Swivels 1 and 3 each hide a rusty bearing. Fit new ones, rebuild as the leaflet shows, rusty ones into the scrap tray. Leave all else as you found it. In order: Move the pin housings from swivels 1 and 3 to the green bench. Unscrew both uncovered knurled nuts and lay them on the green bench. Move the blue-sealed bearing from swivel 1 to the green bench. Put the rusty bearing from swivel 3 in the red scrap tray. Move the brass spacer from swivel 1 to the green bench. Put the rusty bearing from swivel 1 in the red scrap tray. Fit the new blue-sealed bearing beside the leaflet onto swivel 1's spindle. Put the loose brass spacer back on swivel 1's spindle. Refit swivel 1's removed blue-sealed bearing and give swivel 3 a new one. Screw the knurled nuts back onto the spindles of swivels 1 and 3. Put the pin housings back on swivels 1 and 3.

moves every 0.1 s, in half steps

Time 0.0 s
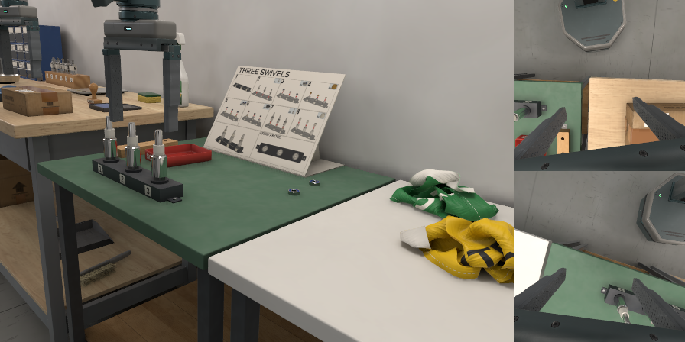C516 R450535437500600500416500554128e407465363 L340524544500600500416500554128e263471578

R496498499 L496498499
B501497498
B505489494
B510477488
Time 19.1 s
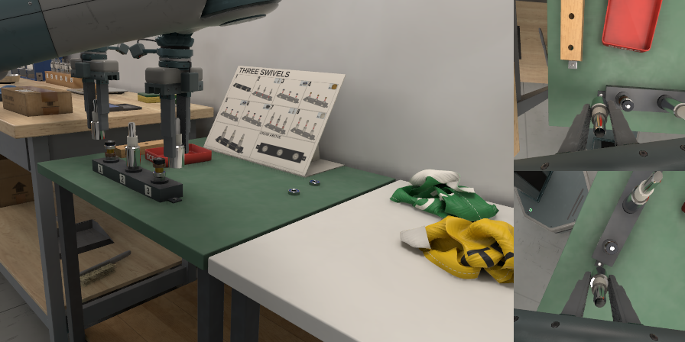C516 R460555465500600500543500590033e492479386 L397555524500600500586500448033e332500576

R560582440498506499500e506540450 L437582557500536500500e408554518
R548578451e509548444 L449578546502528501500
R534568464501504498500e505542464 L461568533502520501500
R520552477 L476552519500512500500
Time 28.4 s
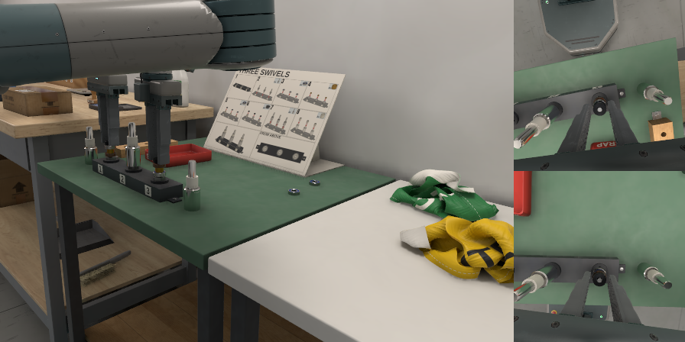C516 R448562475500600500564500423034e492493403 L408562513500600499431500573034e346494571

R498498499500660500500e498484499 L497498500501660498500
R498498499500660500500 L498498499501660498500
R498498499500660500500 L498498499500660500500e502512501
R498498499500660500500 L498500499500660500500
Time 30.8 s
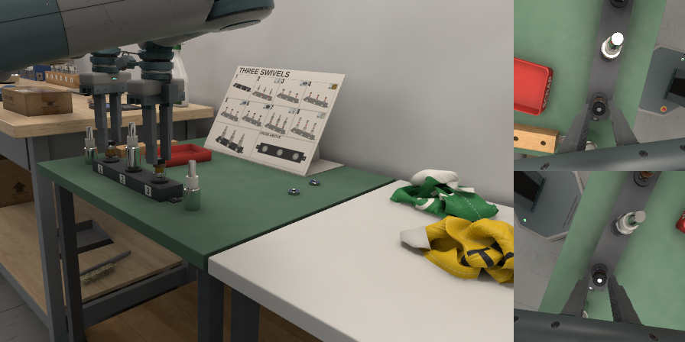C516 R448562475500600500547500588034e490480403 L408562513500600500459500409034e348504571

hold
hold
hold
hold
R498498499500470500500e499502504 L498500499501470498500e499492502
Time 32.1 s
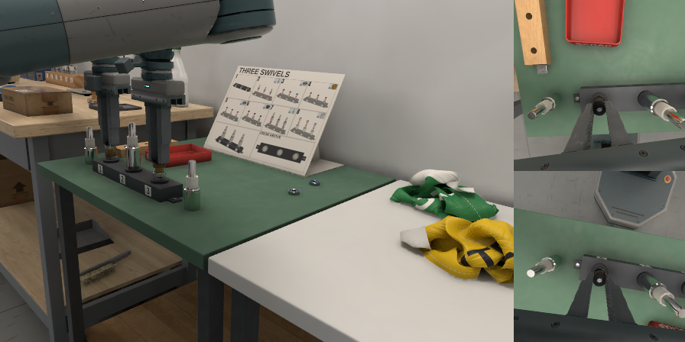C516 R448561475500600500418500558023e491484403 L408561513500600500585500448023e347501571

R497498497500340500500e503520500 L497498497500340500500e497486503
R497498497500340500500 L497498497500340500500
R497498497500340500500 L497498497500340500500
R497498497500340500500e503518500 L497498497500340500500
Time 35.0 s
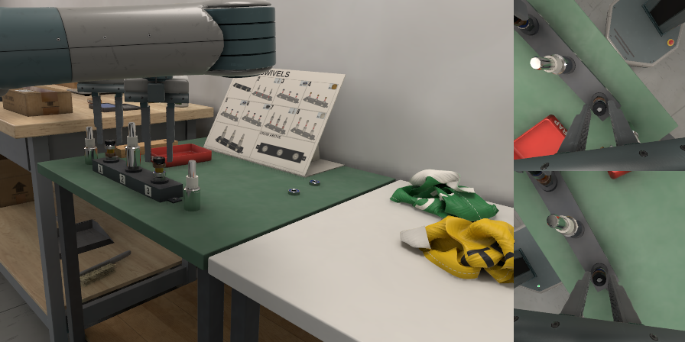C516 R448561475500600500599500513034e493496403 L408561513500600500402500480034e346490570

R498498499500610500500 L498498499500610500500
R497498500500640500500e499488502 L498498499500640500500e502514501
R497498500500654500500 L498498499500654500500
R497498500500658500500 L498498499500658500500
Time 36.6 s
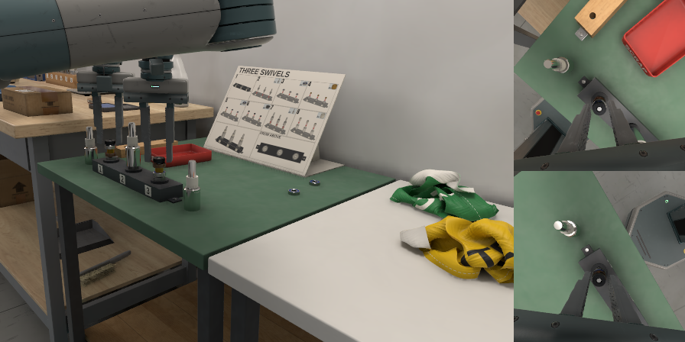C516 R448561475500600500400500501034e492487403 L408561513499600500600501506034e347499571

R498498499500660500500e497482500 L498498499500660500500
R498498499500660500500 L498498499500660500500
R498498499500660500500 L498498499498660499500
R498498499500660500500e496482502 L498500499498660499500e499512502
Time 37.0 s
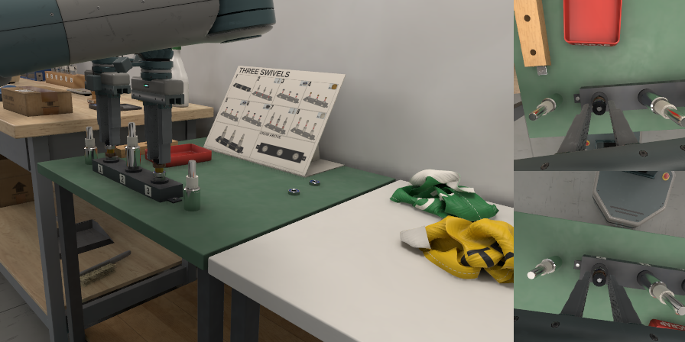C516 R448561475501600500427500569034e491484403 L408561513499600500577501437034e348501571

R498498499502660501500 L498500499498660499500
R498498499502660501500 L498498499501660498500
R498498499500660500500e496480502 L498498499501660498500
R498498499500646500500 L498498499500646500500
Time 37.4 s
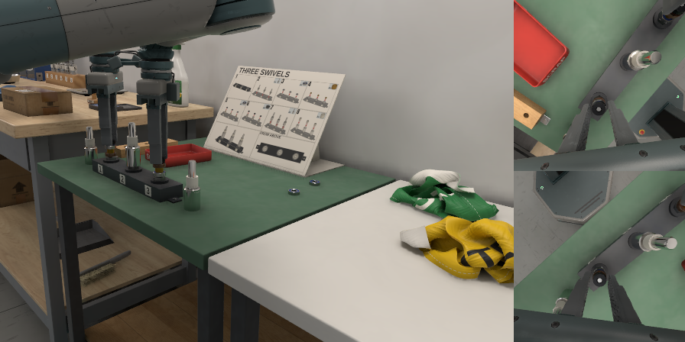C516 R448561475500600500504500600034e490481403 L408561513500600500503500400034e347503571

R497498500500602500500 L500498500500602500500
R498498499 L497498500500556500500
R498498499500522500500 L498498499
hold
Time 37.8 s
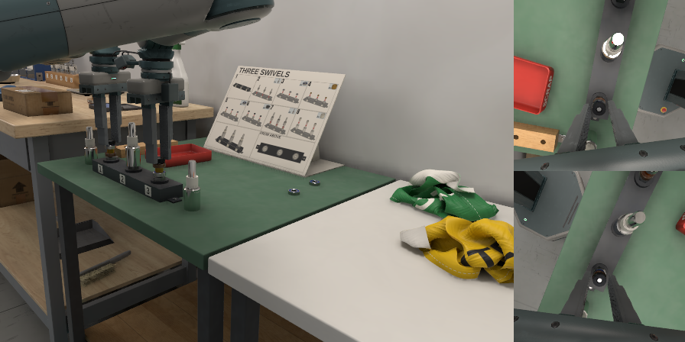C516 R448561475500600500547500588034e490479403 L408561513500600500459500409034e347504571

L498498499500502500500
hold
hold
hold
R498498499500500500466 L498500499500500500466
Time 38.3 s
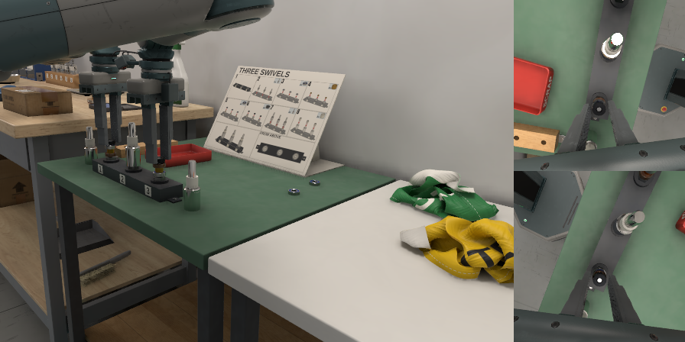C516 R448561475500600500547500588034e490479403 L408561513500600500459500409034e347504571

hold
hold
hold
R498498499500486500500 L498500499500486500500
R498498499500444500500 L498498499500444500500e498468499
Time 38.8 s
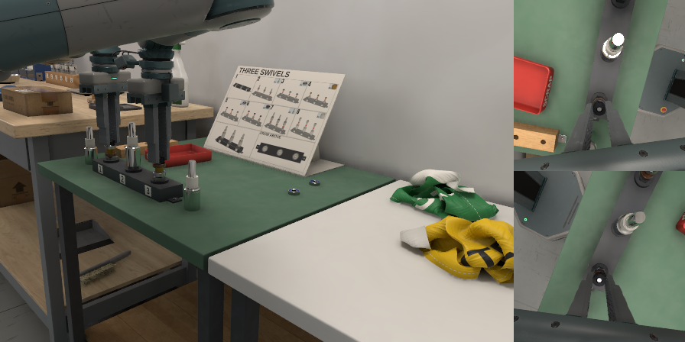C516 R448561475500600500545500590023e490479403 L408561513500600500462500408023e348504571

R498498499500398500500 L498498499500398500500e494454500
R498498499500364500500 L498498499500362500500
R498498499502348501500e505520497 L498498499500348500500
R498498499500342500500 L498498499500342500500
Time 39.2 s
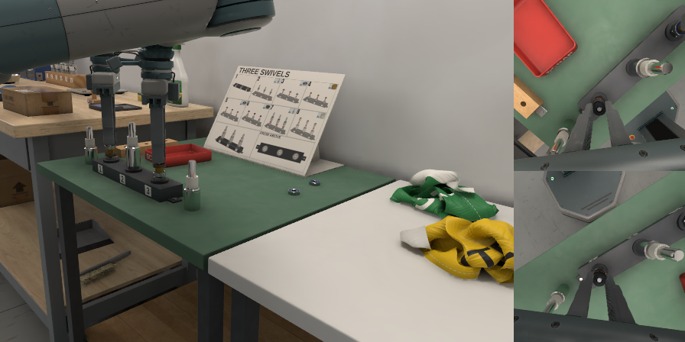C516 R448561475500600500477500597023e491482403 L408561513500600500529500404023e347498571

R497498500500340500500 L498498499500340500500
R497498500500340500500 L497498497500340500500e497486500
R497498500500340500500 L497498497500340500500
R497498500500340500500e503518503 L497498497500340500500
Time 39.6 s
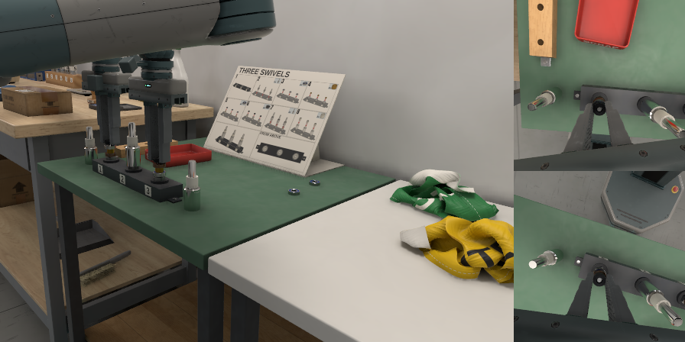C516 R448561475500600500412500547023e491485403 L408561513500600500591500459023e346495571

R497498497502340501500 L497498497500340500500
R497498497502342501500 L497498497500342500500
R497498497500344500500e503518500 L498498499500344500500
R496498499500344500500 L498498499499344502500
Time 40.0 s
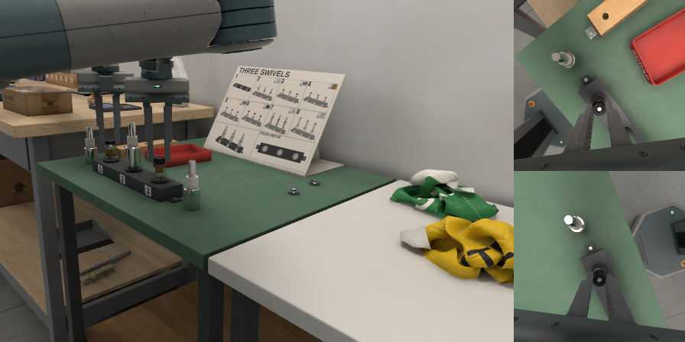C516 R448561475500600501406500465023e492488402 L408561513500600500591500541023e346493571

R496498499500344500500 L498498499499344502500
R497498497499342502500e502518504 L497498497499342502500
R497498497499342502500 L497498497500342500500
R497498497499340502500 L497498497500340500500
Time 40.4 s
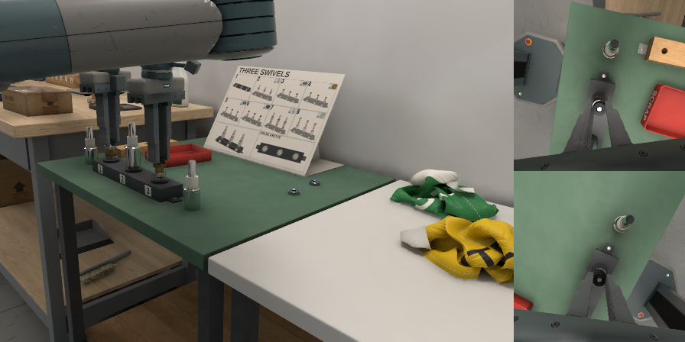C516 R448561475500600500454500411023e492490403 L408561513500600500540500592023e346491571

R497498497500340500500e500518506 L497498497500340500500
R497498497500340500500 L497498497500340500500
R497498497500340500500 L497498497498340499500
R497498497498340499500e502514504 L498498499498340499500
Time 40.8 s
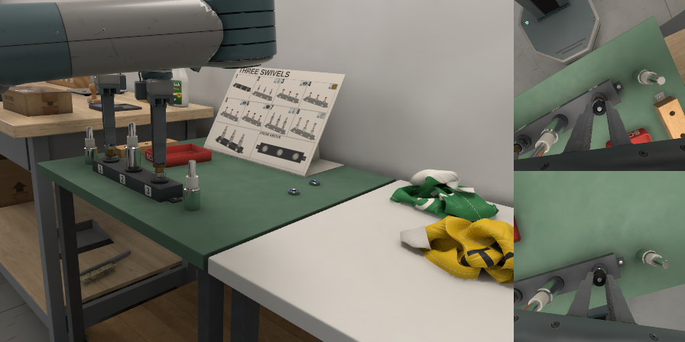C516 R448561475500600500546500411023e492493403 L408561513500600501448500585023e346489570

R497498497498340499500 L498498499497340500500
R497498497498340499500 L498498499497340500500
R498498499500340500500e500514503 L498498499498340499500e498478496
R498498499500346500500 L500498497500346500500e502464491
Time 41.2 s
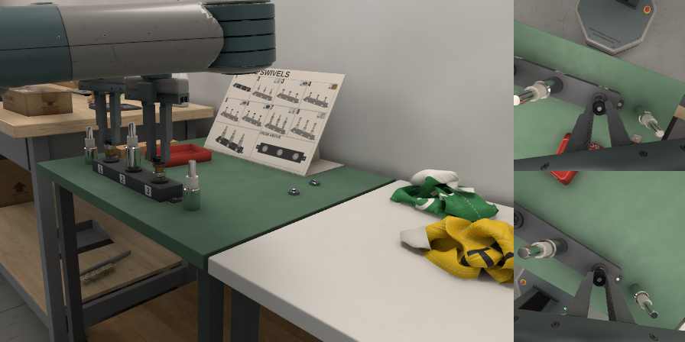C516 R448561475500600500597500477023e493495403 L408561513500600500401500516023e346487570

R498498499500384500500 L500498497500382500500
R498498499500430500500
hold
hold
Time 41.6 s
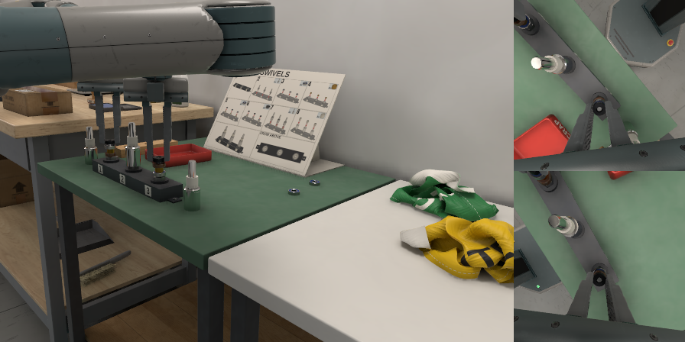C516 R448561475500600500599500517023e493496403 L408561513500600500403500476023e346483569

hold
hold
R498498499500500500511 L498500499500500500511
hold
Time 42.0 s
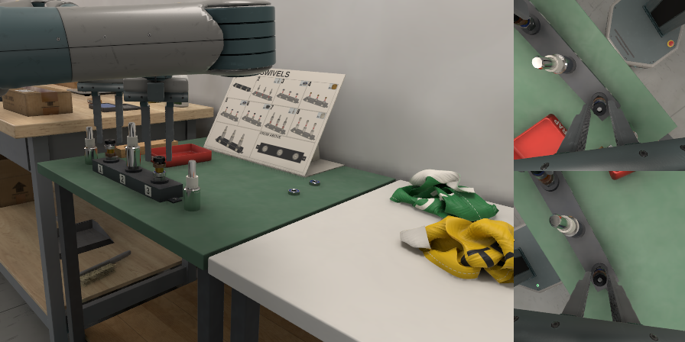C516 R448561475500600500598500517032e493496403 L408561513500600500403500476035e346482569

hold
hold
R498498499500504500500 L498498499498504499500
R498498499500542500500 L498498499498542499500
R498498499500588500500 L498498499498588499500
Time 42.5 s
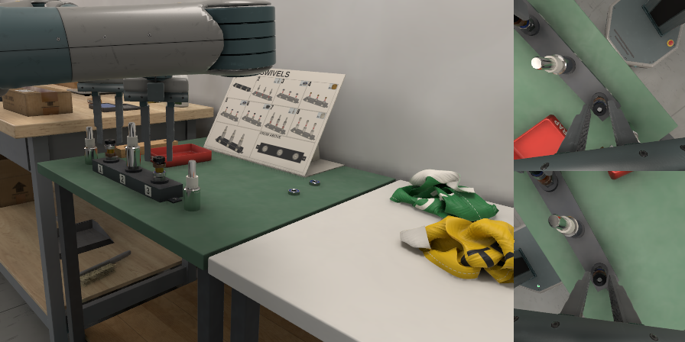C516 R448561475500600500599500516034e493496403 L408561513500600500403500477034e346483569

R498500499500628500500 L497498500501628498500e499518504
R498500499500650500500e500488497 L498498499501648498500
R498498499500656500500 L497498497500656500500
R498498499500660500500 L498498499500660500500
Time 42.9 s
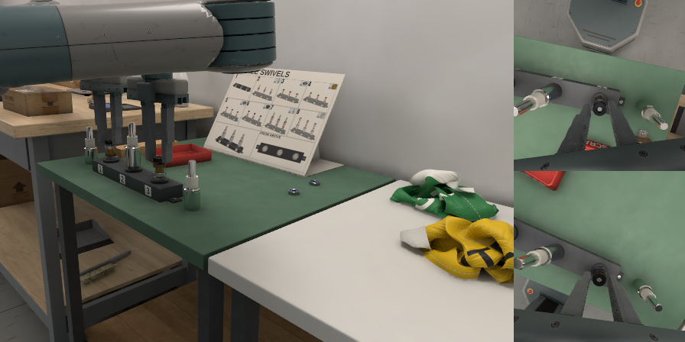C516 R448561475500600500583500445034e493494403 L408561513500600500413500549034e345486570

R497498500500660500500 L498498499500660500500e502522504
R497498500500660500500 L498498499500660500500
R498498499500660500500e497482500 L498500499500660500500
R498498499500660500500 L498498499500660500500
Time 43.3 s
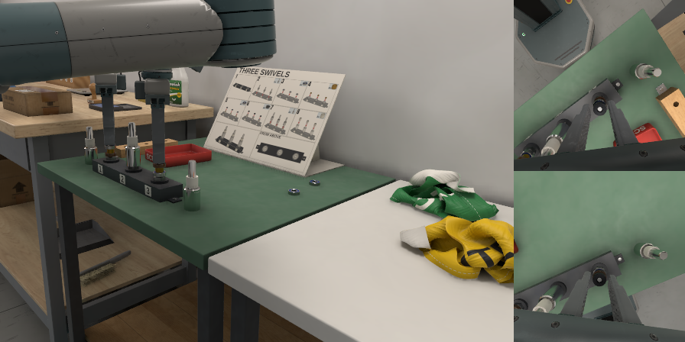C516 R448561475500600500513500401034e492492403 L408561513500600499480501598034e346489570

R498498499500660500500 L497498500501660498500e500518503
R498498499500660500500 L497498500501660498500
R498498499500658500500 L497498500501660498500
R498498499500658500500e496486505 L498500499500660500500
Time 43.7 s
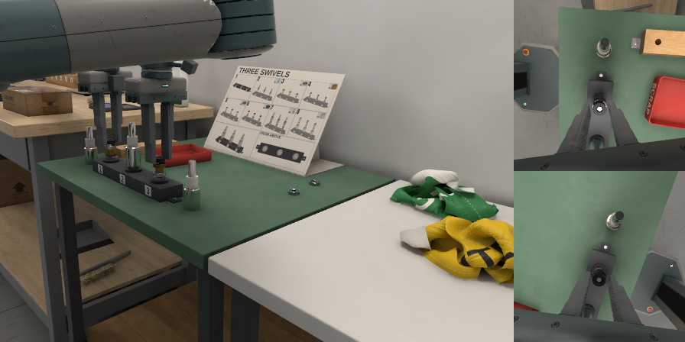C516 R448561475500600500434500425034e492490403 L408561513500600500561500579034e346492571

R498498499500660500500 L498498499500660500500
R498498499500660500500e496480502 L498498499500660500500e504514501
R498498499500660500500 L498500499500658500500
R498498499500660500500 L498498499500658500500
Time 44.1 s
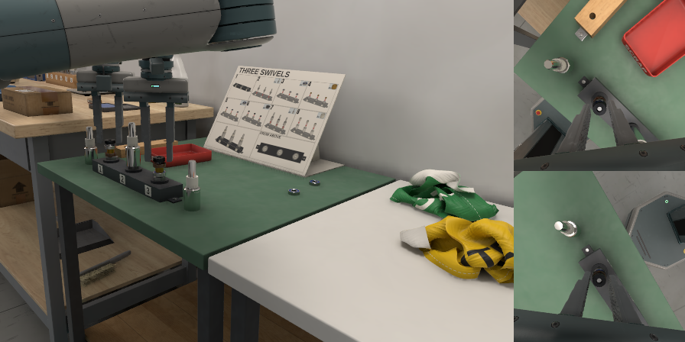C516 R448561475500600500401500490034e491487403 L408561513499600500599501517034e346494571

R497498500500660500500e496482505 L498498499500660500500
R498498499500660500500 L498498499501660498500
R498498499500660500500 L498500499501660498500
R498498499502660501500e496482499 L498500499500660500500e500514503
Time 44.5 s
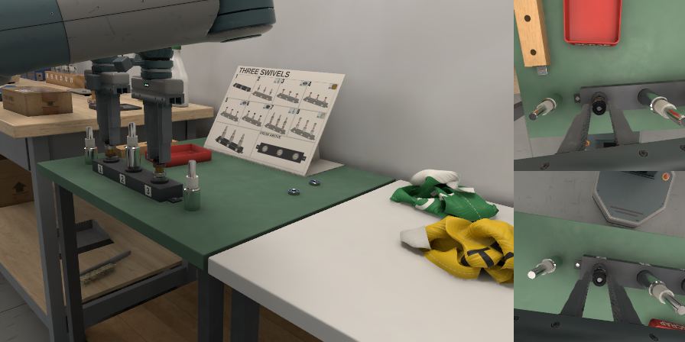C516 R448561475501600500427500568034e491484403 L408561513499600500577501437034e347497571

R498498499502660501500 L498498499500660500500
R498498499502660501500 L498498499500660500500
R498498499500658500500e495480503 L498498499500658500500
R497498500500626500500 L498498499500626500500
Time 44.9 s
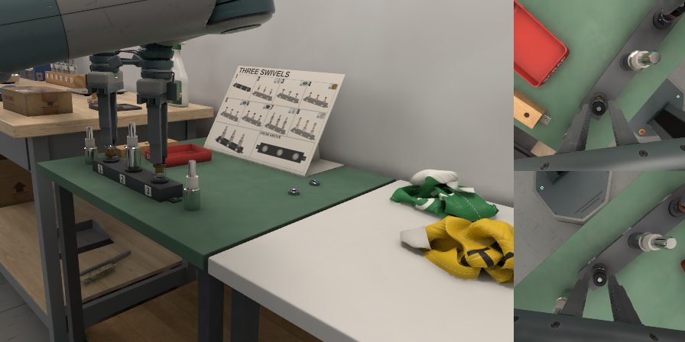C516 R448561475500600500514500599034e490481403 L408561513500600501492501400034e347499571

R497498500500580500500 L498498499500580500500
R498498499
hold
hold
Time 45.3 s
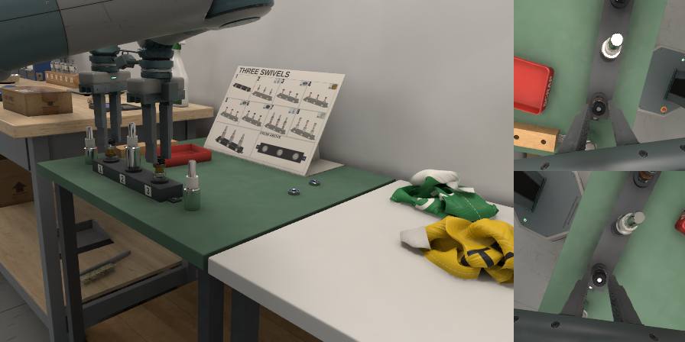C516 R448561475500600500547500588034e490479403 L408561513500600500459500409034e347500571

hold
R498498499500500500465 L499498502500500500466
hold
hold
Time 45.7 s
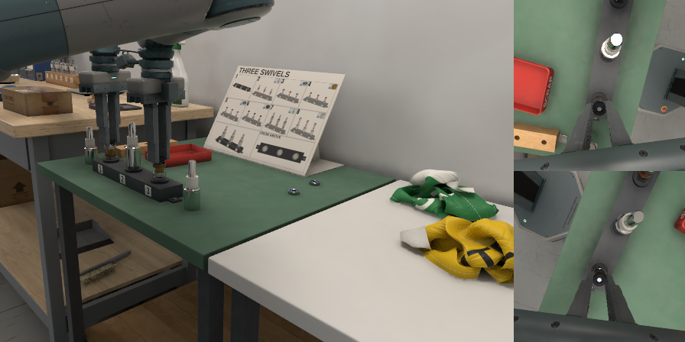C516 R448561475500600500548500588023e490479403 L408561513500600500459500409024e347500571

L498498499
R498498499500498500500 L498498499500498500500
R498498499500464500500 L498498499500464500500
R498498499500418500500 L498498499500418500500e501492498
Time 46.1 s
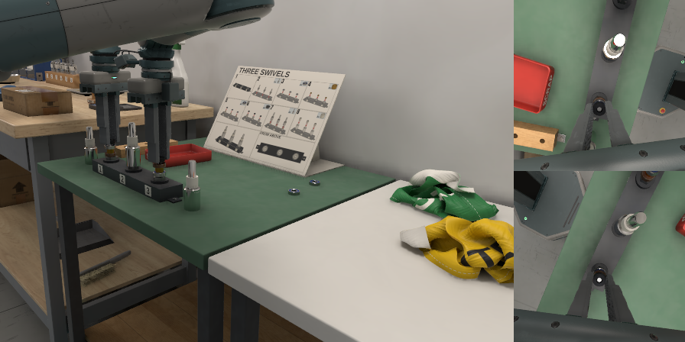C516 R448561475500600500545500589023e490479403 L408561513500600500461500408023e347500571

R498498499500376500500 L498498499500376500500
R498498499500354500500e504518501 L498498499500354500500
R497498500500346500500 L498498499500346500500
R497498500500342500500 L498498499500342500500e497484500
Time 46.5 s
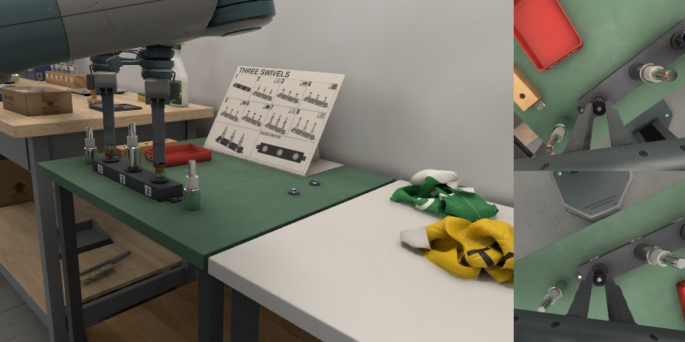C516 R448561475500600500477500597023e491482403 L408561513500600500530500404023e347498571

R497498500500340500500 L498498499502340501500
R497498500500340500500 L497498497502340501500
R497498497500340500500e503520503 L497498497500340500500
R497498497500340500500 L497498497500340500500
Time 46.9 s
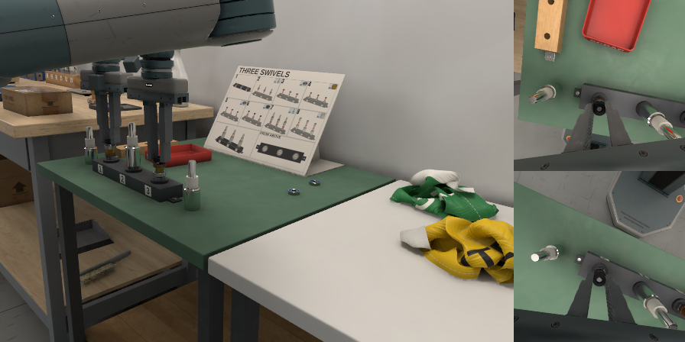C516 R448561475500600500407500537023e491485403 L408561513500600500595500469023e347495571

R497498497502340501500 L497498497500340500500e497484500
R497498497500340500500 L497498497500340500500
R497498497500340500500e502520504 L497498497499340502500
R497498497500340500500 L497498497499340502500
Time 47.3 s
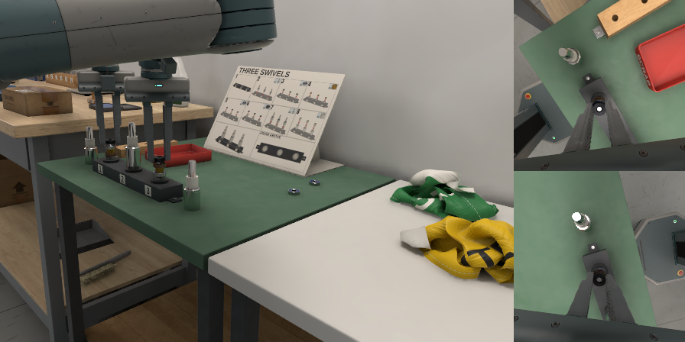C516 R448561475500600500407501464023e492488403 L408561513500600500591499542023e346493571

R497498497499340502500 L497498497499340502500
R497498497499340502500e502516504 L497498497499340502500e498484499
R497498497499340502500 L497498497499340502500
R497498497500340500500 L497498497499340502500
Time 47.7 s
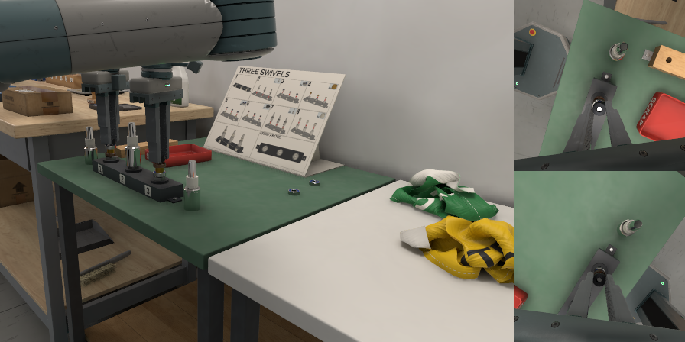C516 R448561475500600500476500403023e492490403 L408561513500600500517500599023e346490570

R497498497500340500500 L497498497498340499500
R497498497500340500500e500516506 L497498497498340499500e497482497
R497498497498340499500 L497498497498340499500
R498498499498340499500 L500498497497340500500
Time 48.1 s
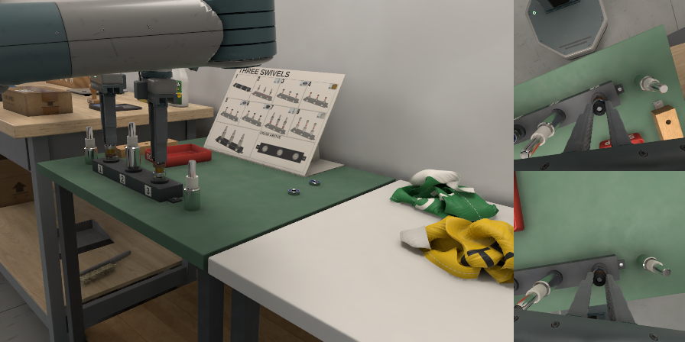C516 R448561475500600500558500418023e492493403 L408561513500600500437500578023e346487570

R498498499500340500500 L500498497497340500500
R498498499500340500500e500514503 L500498497500340500500e501480496
R498498499500340500500 L500498497500340500500
R498498499500366500500 L498498499500366500500
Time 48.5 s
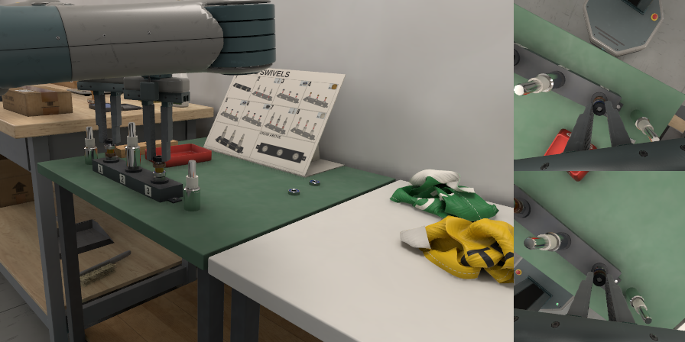C516 R448561475500600500599500489023e493495403 L408561513500600500400500503023e346484569

R498498499500412500500 L498498499498412499500
hold
hold
hold
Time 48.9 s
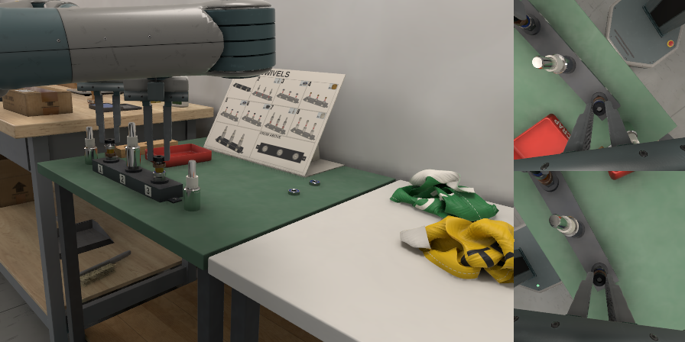C516 R448561475500600500599500517023e493496403 L408561513500600500403500476023e345483569

R498498499500498500500
hold
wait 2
R498498499500500500511 L498498499500500500511
hold
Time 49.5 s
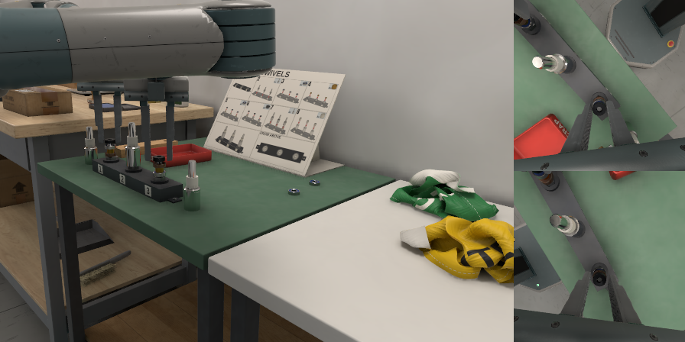C516 R448561475500600500598500518034e493496403 L408561513500600500403500476035e345483569

hold
hold
R498498499500526500500 L498500499501524498500
R498498499500570500500 L498500499501570498500
R498498499500614500500e499488502 L498500499500614500500e499514504
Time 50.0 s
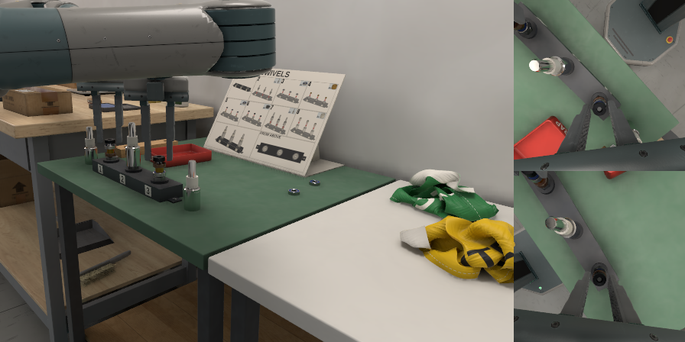C516 R448560475500600500600500507034e493496403 L408561513500600500401500486034e345483569

R497498500500642500500 L498498499500642500500
R497498500500654500500 L498498499500654500500
R498498499500658500500 L498498499500658500500
R498498499500660500500e498486499 L498498499500660500500
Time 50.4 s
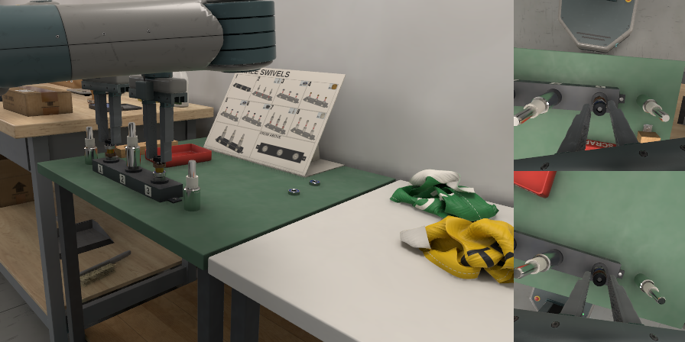C516 R448560475500600500576500435034e492494403 L408561513500600500420500560034e345486570

R498500499500660500500 L498498499500660500500
R498498499500660500500 L498498499500660500500e503518503
R498498499500660500500 L497498500500660500500
R498498499500660500500e497482500 L498498499500660500500
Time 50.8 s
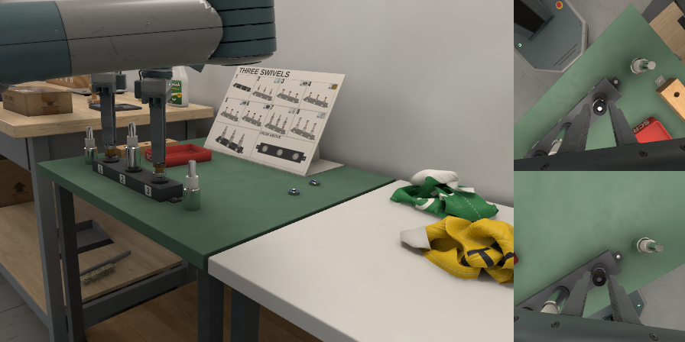C516 R448561475500600500501500400034e492492403 L408561513500600499493501600034e346489570

R498498499500660500500 L498500499500660500500
R498498499500660500500 L498500499501660498500e506520500
R498498499500660500500 L497500500501660498500
R497498500500660500500 L498498499501660498500
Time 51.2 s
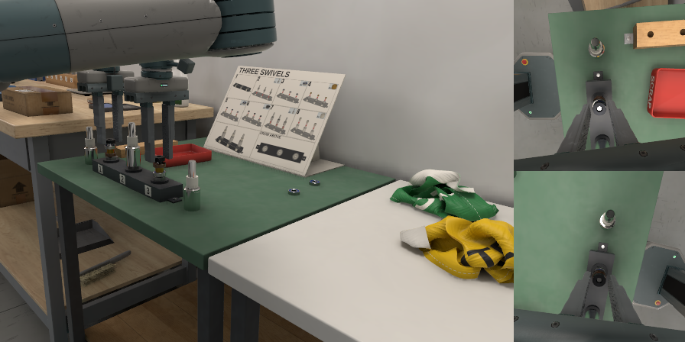C516 R448561475500600500425500434034e492489402 L408561513500600500571500571034e346492571

R497498500500660500500e497484503 L498498499500660500500
R498498499499660502500 L498498499500660500500
R498498499499660502500 L498498499500660500500e502512501
R498498499500660500500 L498498499500658500500
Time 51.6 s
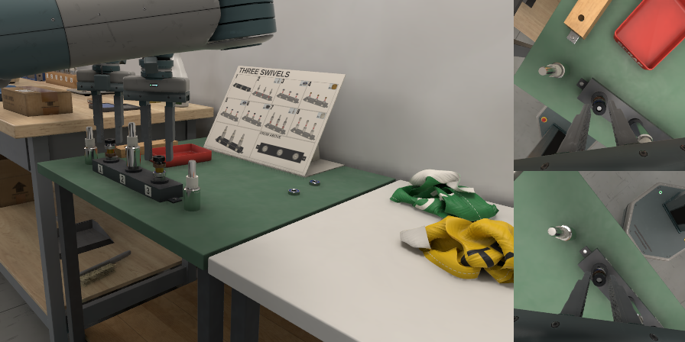C516 R448561475500600500401500514034e491486403 L408561513500600500600500493034e347495571

R498498499500660500500e495480503 L497498500500658500500
R498498499500660500500 L498500499500660500500
R498498499500634500500 L498500499500634500500
R498498499500588500500 L498498499500590500500
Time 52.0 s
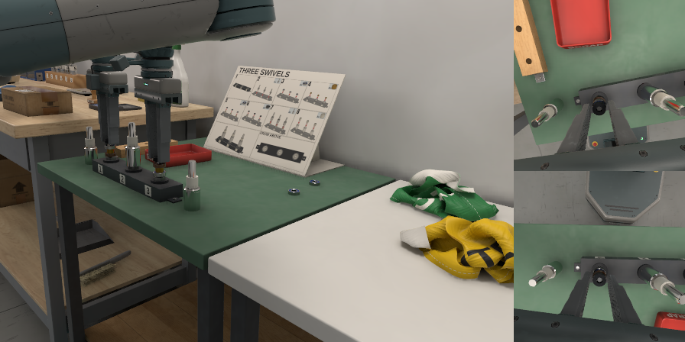C516 R448561475500600500444500583034e491483403 L408561513499600500562500422034e347497571

R498498499500544500500
hold
hold
hold
